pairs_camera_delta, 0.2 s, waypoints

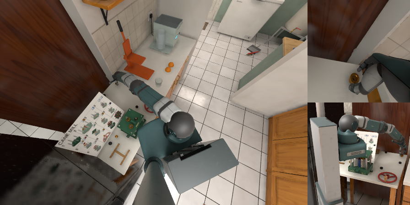R -403 -214 1104, -14 49 86, -50 -78 36, 27, tips 15 17 124, 15 76 125, 6 44 74. Base. Camera 929, 0 -44 -90

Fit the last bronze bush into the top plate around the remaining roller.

position x=+0 y=+4 z=+6 rotation rx=+0.0 ry=-0.2 rz=+0.0 grip=+1 thumb thumb_x=+0 thumb_y=+0 thumb_z=+0 middle middle_x=+0 middle_y=+0 middle_z=+0 | base forward=+0 left=+0 turn_left=+0.0
